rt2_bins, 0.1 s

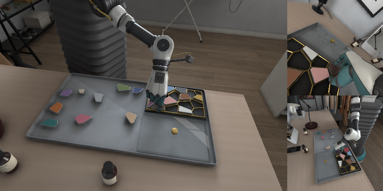R 586 -236 33, 0 0 -100, 44 -90 0, 28, tips 14 18 124, 15 77 125, 7 45 62, -10 43 56, -22 42 51. Base. Camera 787 -681 544, -38 61 -70, 82 57 5

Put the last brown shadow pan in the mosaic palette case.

0 128 128 128 128 128 128 175 129 127 128 128 128 128 128 128 128 128 128 128 128 128 128 128 128 128
